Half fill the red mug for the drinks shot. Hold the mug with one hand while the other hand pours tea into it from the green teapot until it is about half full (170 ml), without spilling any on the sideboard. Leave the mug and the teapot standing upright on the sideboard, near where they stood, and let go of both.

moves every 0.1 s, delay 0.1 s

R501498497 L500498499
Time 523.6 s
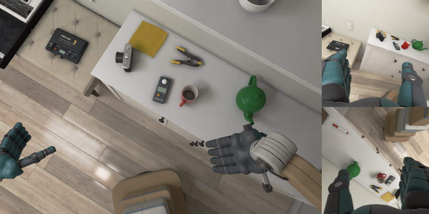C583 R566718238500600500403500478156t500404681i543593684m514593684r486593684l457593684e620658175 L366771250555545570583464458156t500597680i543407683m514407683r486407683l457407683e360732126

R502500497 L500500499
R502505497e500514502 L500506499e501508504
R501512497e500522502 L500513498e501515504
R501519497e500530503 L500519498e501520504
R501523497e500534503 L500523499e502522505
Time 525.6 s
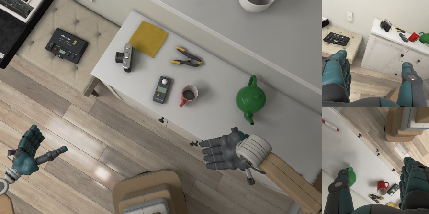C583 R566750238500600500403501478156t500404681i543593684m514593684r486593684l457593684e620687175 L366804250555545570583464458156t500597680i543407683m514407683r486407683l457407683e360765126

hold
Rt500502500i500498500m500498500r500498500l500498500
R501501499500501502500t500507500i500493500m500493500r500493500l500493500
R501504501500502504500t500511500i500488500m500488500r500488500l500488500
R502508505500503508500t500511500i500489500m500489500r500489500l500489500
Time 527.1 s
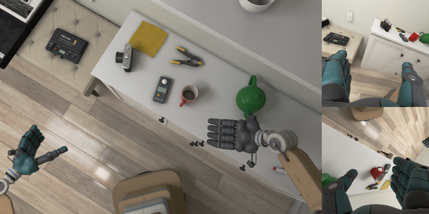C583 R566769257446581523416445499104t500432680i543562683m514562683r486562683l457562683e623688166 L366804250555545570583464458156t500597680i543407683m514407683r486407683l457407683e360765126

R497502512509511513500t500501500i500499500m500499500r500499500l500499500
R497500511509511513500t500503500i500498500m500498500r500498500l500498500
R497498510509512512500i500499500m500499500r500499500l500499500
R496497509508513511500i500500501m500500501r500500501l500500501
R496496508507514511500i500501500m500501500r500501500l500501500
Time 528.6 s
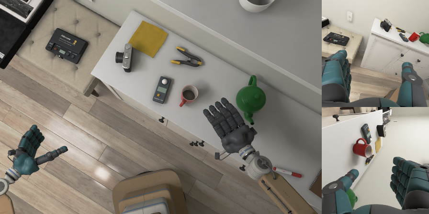C583 R561769273461543582474410535101t500435680i543562683m514562683r486562683l457562683e625710152 L366804250555545570583464458156t500597680i543407683m514407683r486407683l457407683e360765126

R493504499489512507500
R493505502488510506500
R493507506486509506500
R493508510485507506500
R494508515484506506500
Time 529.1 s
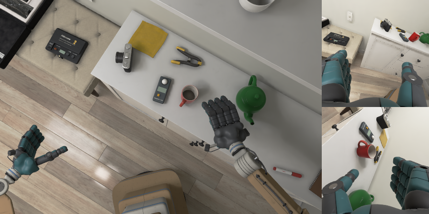C583 R557774277471558576494420559101t500435680i543562683m514562683r486562683l457562683e621726157 L366804250555545570583464458156t500597680i543407683m514407683r486407683l457407683e360765126

R496508519484505506500
R498508523483504506500
R500508525483503506500
R500507526483503507500
R500507524483503507500
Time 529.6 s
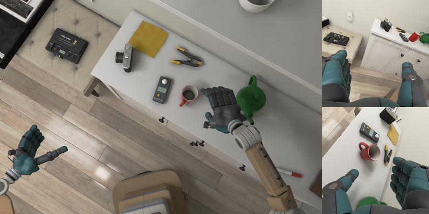C583 R557780290467576556509444582101t500435680i543562683m514562683r486562683l457562683e608742177 L366804250555545570583464458156t500597680i543407683m514407683r486407683l457407683e360765126

R499507521484502507500
R498506518484501507500
R496506514484501508500
R494505510484501508500
R492505506484500507500
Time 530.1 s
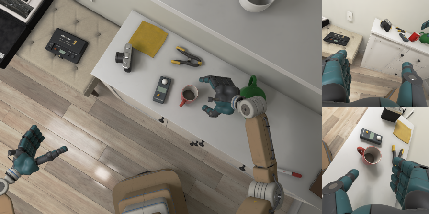C583 R554785300454584530517475595101t500435680i543562683m514562683r486562683l457562683e593745198 L366804250555545570583464458156t500597680i543407683m514407683r486407683l457407683e360765126

R490503503485499507500
R491502500488500506500
R492501499490500505500
R495501498494500503500
R497499499497500501500
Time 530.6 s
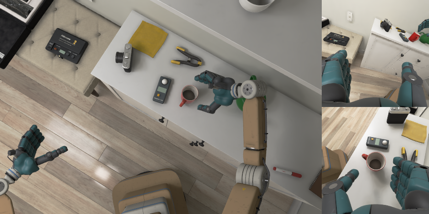C583 R550788300444582511517499599101t500435680i543562683m514562683r486562683l457562683e583741210 L366804250555545570583464458156t500597680i543407683m514407683r486407683l457407683e360765125

hold
hold
hold
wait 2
R500498498
R500497497
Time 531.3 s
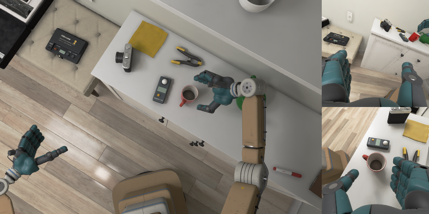C583 R549788301444582510517500599101t500435680i543562683m514562683r486562683l457562683e582741211 L366804250555545570583464458156t500597680i543407683m514407683r486407683l457407683e360765126

hold
hold
hold
hold
R499499499
R499500500
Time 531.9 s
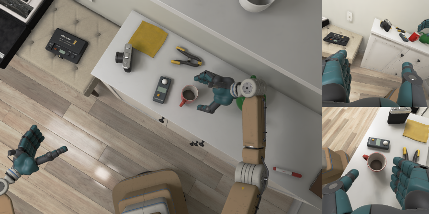C583 R549787300444582510517500599101t500435680i543562683m514562683r486562683l457562683e582741211 L366804250555545570583464458156t500597680i543407683m514407683r486407683l457407683e360765126

R498502501500499501500
R496505502
R493510502
R489514502
R486518502
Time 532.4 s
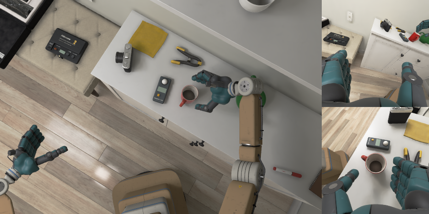C583 R546793302443582509516500599101t500435680i543562683m514562683r486562683l457562683e578742213 L366804250555545570583464458156t500597680i543407683m514407683r486407683l457407683e360765126

R484520502
R484521501
R487518500
R490513499
R493507499
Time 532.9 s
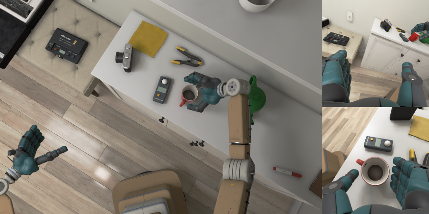C583 R538804304443582509516500599101t500435680i543562683m514562683r486562683l457562683e571746214 L366804250555545570583464458156t500597680i543407683m514407683r486407683l457407683e360765125

R496504499
hold
hold
Rt500503500i500497500m500497500r500497500l500497500
Rt500509500i500491500m500491500r500491500l500491500
Rt500512500i500488500m500488500r500488500l500488500
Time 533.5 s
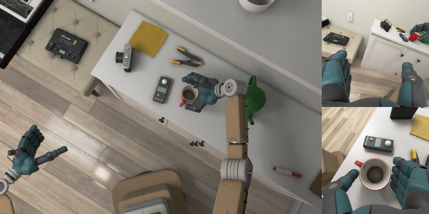C583 R537805304443582509516500599096t500437680i543559683m514559683r486559683l457559683e570747214 L366804250555545570583464458156t500597680i543407683m514407683r486407683l457407683e360765125

Rt500512500i500488500m500488500r500488500l500488500
Rt500512500i500488500m500488500r500488500l500488500
Rt500512500i500488500m500488500r500488500l500488500
Rt500502500i500501500m500501500r500501500l500501500
Rt500506500i500500499m500500499r500500499l500500499
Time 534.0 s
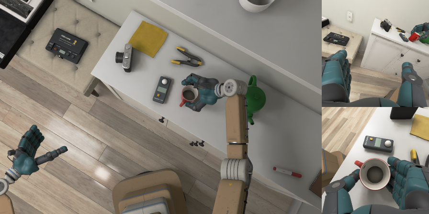C583 R537805304443582509516500599073t500448681i543547683m514547683r486547683l457547683e570747214 L366804250555545570583464458156t500597680i543407683m514407683r486407683l457407683e360765125

Rt500514498i500497499m500497499r500497499l500497499
Rt500520497i500493499m500493499r500493499l500493499
Rt500518497m500493499r500493499
Rt500519497i500491499m500490499r500490499l500491499
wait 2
R499495498t500519497i500491499l500491499 L505497502501500500500t500494500i500506500m500506500r500506500l500506500
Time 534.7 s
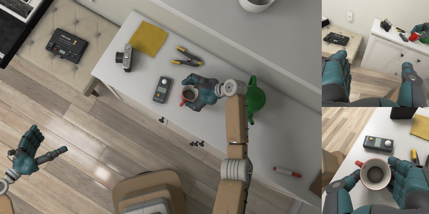C583 R537805304443582509516500599070t500451680i543546683m514546683r486546683l457546683e570747214 L366804250555545570583464458156t500597680i543407683m514407683r486407683l457407683e360765125

R499492498 L510495505503500500500t500489500i500511500m500511500r500511500l500511500
R496485499500501500500 L518492509505500500500t500488500i500512500m500512500r500512500l500512500
R491479499500502500500 L525490512506501500500t500490500i500511500m500511500r500511500l500511500
R484473500500503500500 L532487517508501500500t500490499i500511500m500511500r500511500l500511500
R477470501500504501500 L538485520510501500500t500490500i500511500m500511500r500511500l500511500
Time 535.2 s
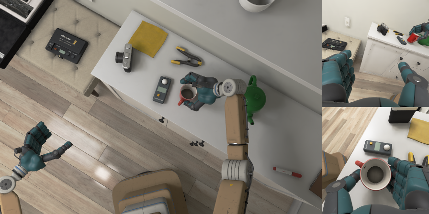C583 R533798304444582511519500598070t500451680i543546683m514546683r486546683l457546683e571747213 L378800256556538574582468453134t500583681i543423684m514423684r486423684l457423684e366770128

R467469502500504501500 L543484522511501500500t500490500i500511500m500511500r500511500l500511500
R461471503500504500500 L544484523511501500500t500490500i500511500m500511500r500511500l500511500
R456472503500504500500 L544483524511501500500t500490500i500511500m500511500r500511500l500511500
R454474503500503501500 L543483524511501500500t500490500i500510500m500510500r500510500l500510500
R453476504500503501500 L544483524511501500500t500490500i500504500m500504500r500504500l500504500
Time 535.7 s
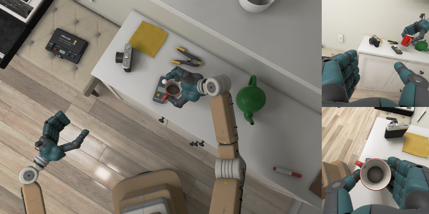C583 R512783307445582515527500596070t500451680i543546683m514546683r486546683l457546683e562748217 L402791270558521579581479446105t500569681i543439684m514439684r486439684l457439684e382779136

R453478504500503501500 L544483523511501500500t500495500i500499500m500499500r500499500l500499500
R452478504500503501500 L544483523511501500500t500497500i500502500m500502500r500502500l500502500
R452478504501503500500 L544483523511501500500t500500499i500502500m500502500r500502500l500502500
R452478503501503500500 L544484523511501500500t500497500i500503500m500503500r500503500l500503500
R453479503500504500500 L543484523511501500500t500497500
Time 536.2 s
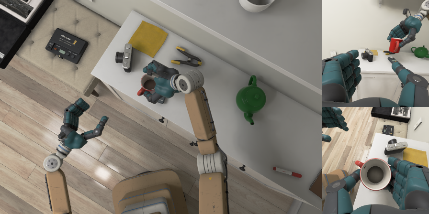C583 R485773311445582519533500594070t500451680i543546683m514546683r486546683l457546683e544746223 L428782283559504580580491441097t500564681i543442684m514442684r486442684l457442684e402782147

R456479503500504500500 L539485521510500500500t500498500
R460480503501503501500 L533487518508500500500t500491500i500504500m500504500r500504500l500504500
R468483501501502501500 L526489513506501500500t500501500i500500499m500500499r500500499l500500499
R476486500500502500500 L518491508504501500500t500494500i500503500m500503500r500503500l500503500
R485490500 L510495504502500500500t500501500i500499500m500499500r500499500l500499500
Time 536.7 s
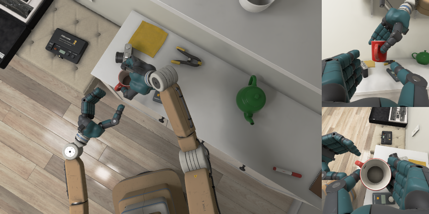C583 R465764314447582522539501592070t500451680i543546683m514546683r486546683l457546683e529740226 L445776293560492579580499440091t500560681i543444683m514444683r486444683l457444683e414780156

R491493499 L504497501501500500500i500499500m500499500r500499500l500499500
L501498499
hold
hold
R500497498
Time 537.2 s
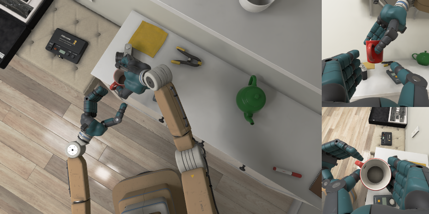C583 R463763314447582522539500592070t500451680i543546683m514546683r486546683l457546683e527739227 L446776293560492579580500440091t500560681i543443683m514443683r486443683l457443683e415780157

L500497498
L500496497
L500496497
hold
R500497498
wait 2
L501497500
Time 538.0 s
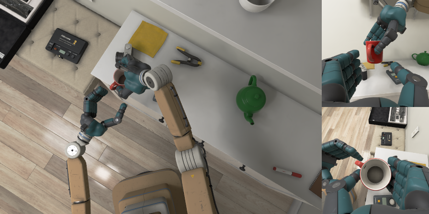C583 R463763314447582522539500592070t500451680i543546683m514546683r486546683l457546683e527739227 L446776293560492579580500440091t500560681i543443683m514443683r486443683l457443683e415780157

L503496504
L507495510
R500497498 L511494515
L515493519
L517492522
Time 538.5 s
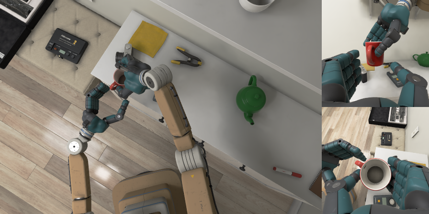C583 R463763314447582522539500592070t500451680i543546683m514546683r486546683l457546683e527739227 L450774299560491579580500439092t500560681i543443683m514443683r486443683l457443683e417776164

L517493523
L517494521
L514495517
L510496513
L507497508
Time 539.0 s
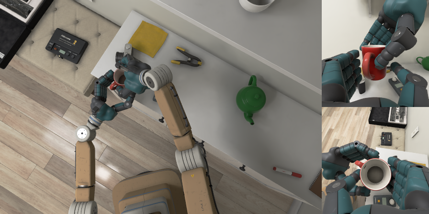C583 R463763314447582522539500592070t500451680i543546683m514546683r486546683l457546683e527740227 L459772311561491579579500439092t500560681i543443683m514443683r486443683l457443683e420768176

L504497503
L501497500
hold
hold
R499497498 Lt500498500i500503500m500503500r500503500l500503500
L500497497t500492500i500509500m500509500r500509500l500509500
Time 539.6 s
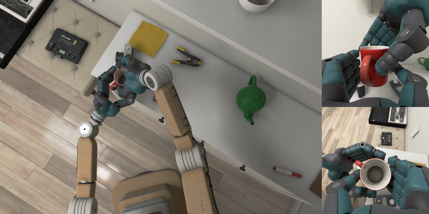C583 R463763314447582522539500592070t500451680i543546683m514546683r486546683l457546683e527739227 L461772314560492579580500440091t500560681i543443683m514443683r486443683l457443683e420767177

Lt500489500i500512500m500512500r500512500l500512500
Lt500489500i500512500m500512500r500512500l500512500
Lt500489499i500506500m500511500r500511500l500511500
Lt500489500i500498500m500500499r500505500l500505500
Lt500501500m500498500r500505500l500505500
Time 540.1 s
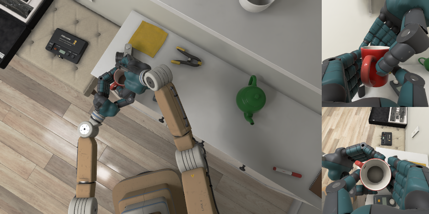C583 R463763314447582522539500592070t500451680i543546683m514546683r486546683l457546683e527740227 L461772314560492580580500440071t500551681i543454684m514454684r486454684l457454684e420767177

Lr500501500
L500497497501500500500r500501500l500505500
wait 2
Lr500501500
Li500501500m500501500l500501500
Lt500492499i500504499m500504499r500504499l500504499
Lt500485498i500507499m500507499r500507499l500507499
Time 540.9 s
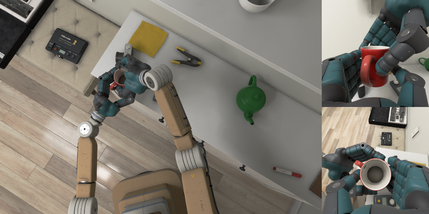C583 R463763314447582522539500592070t500451680i543546683m514546683r486546683l457546683e527740227 L461772314560491580580500440073t500552681i543453684m514453684r486453684l457453684e420767177

Lt500480497i500509499m500509499r500509499l500509499
hold
Lt500481497i500511499m500511499r500510499l500510499
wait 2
R499498498t500513498i500494499m500493499r500493499l500494499
Rt500504500i500498500m500498500r500498500l500498500
Rt500499500i500501500m500501500r500501500l500501500
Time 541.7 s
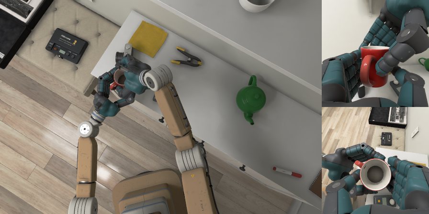C583 R463763314446581522539500592070t500450680i543546683m514546683r486546683l457546683e527740227 L461772314560491580580500440069t500549680i543455684m514455684r486455684l457455684e420767177

Rt500499500i500502500m500502500r500502500l500502500
Rt500499500i500502500m500502500r500502500l500502500
Rt500498500i500503500m500503500r500503500l500503500
Rt500494500i500506500m500506500r500507500l500506500
Rt500492500i500507500m500507500r500508500l500507500 L500496497
Rr500506500
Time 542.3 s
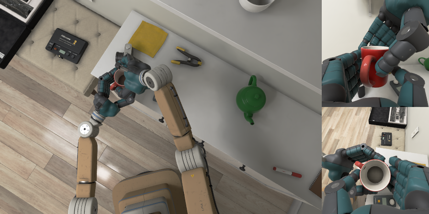C583 R463763314446581522539500592083t500444680i543552683m514552683r486552683l457552683e527740227 L461772314560491579580500440069t500549680i543455684m514455684r486455684l457455684e420767177

Rt500497500r500503500
R500498498t500498500i500503500m500503500r500503500l500503500
R502495497t500496500i500505500m500505500r500505500l500505500
R504491496i500504500m500504500r500504500l500504500
R508486494t500497500
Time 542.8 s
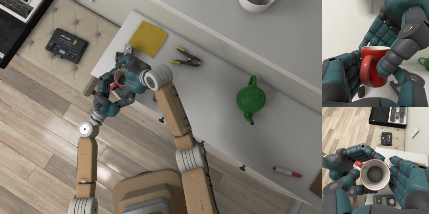C583 R464762314446582522539500592093t500439680i543558683m514558683r486558683l457558683e528739227 L461772314560491579580500440069t500549680i543455684m514455684r486455684l457455684e420767177

R512480493t500497500i500502500m500502500r500502500l500502500
R517476492501499499500t500492500i500507500m500507500r500507500l500507500
R522474491502497499500t500487500i500513500m500513500r500513500l500513500
R528477490504494498500t500483500i500515500m500515500r500515500l500515500
R532481491506491497500t500481500i500513500m500513500r500513500l500513500
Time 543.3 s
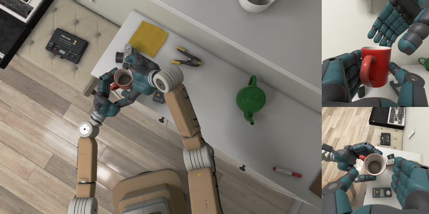C583 R475750310447582524535496594115t500429681i543570683m514570683r486570683l457570683e537739228 L461772314560491579580500440069t500549680i543455684m514455684r486455684l457455684e420767177

R536485492508488496500t500484500i500517500m500517500r500517500l500517500
R539490492510486495500t500480500i500520500m500520500r500520500l500520500 L501497497500501500500
R541493491510486495500 L504498494500503500500
R540494492510486494500 L509498491500505500500
R540495492510485494500i500502500m500502500r500502500l500502500 L516500486500508500500
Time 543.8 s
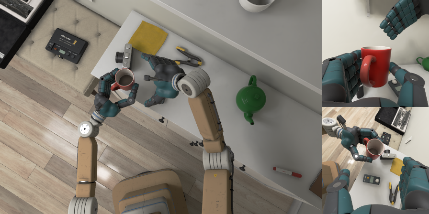C583 R497745306449582526510475596156t500404681i543593683m514593683r486593683l457593683e556739225 L463772312564491577577500436069t500549680i543455684m514455684r486455684l457455684e420767178

R540497492510485494500 L522501483500511500500
R540498493510486494500 L524502482500513500500
R540499493509486494500 L522500484500512500500
R540500492509486493500 L514500488500508500500
R539501492510486493500 L507499492500505500500
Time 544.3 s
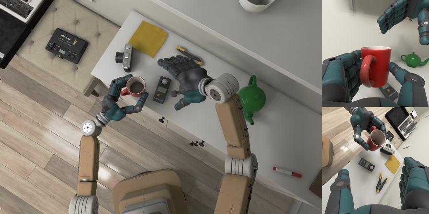C583 R520745302452583528479458588156t500403681i543593684m514593684r486593684l457593684e575736218 L475775305577491563563500423069t500549680i543455684m514455684r486455684l457455684e421765180

R539502492510486493500 L503497495500503500500
R540504492509486493500
R541505492509486493500
R540506492509486493500 L499497497
R540507492509486493500 L499497497
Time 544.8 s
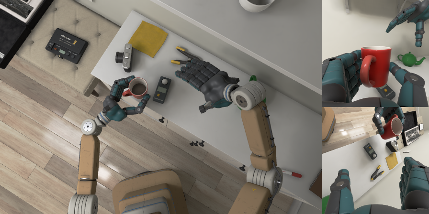C583 R542749298455584530449448569156t500403681i543593684m514593684r486593684l457593684e594731207 L476775304579491561561500421069t500549680i543455684m514455684r486455684l457455684e421764181

R540509492509486492500
R540510492509486492500
R540511492509487492500
R540512492509487492500
R540513492509486492500
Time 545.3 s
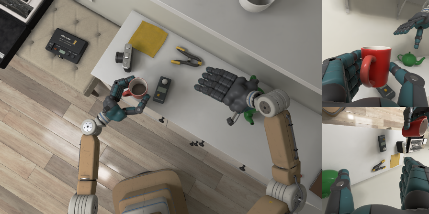C583 R565756294459585533426448542156t500403681i543593684m514593684r486593684l457593684e607725194 L476775304579491561561500421069t500549680i543455684m514455684r486455684l457455684e421764181

R540514492509486491500
R540516492509486491500
R540517491508486491500
R540518491508487491500
R540519492508487491500
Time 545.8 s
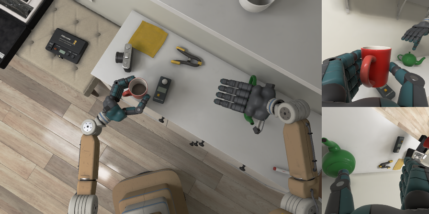C583 R588766290464586536410457511156t500403681i543593684m514593684r486593684l457593684e615719183 L476775304579491561561500421069t500549680i543455684m514455684r486455684l457455684e421764181

R540520492508486490500
R540521492508486490500
R539522491508486491500
R536521492508487491500
R532520493507489491500
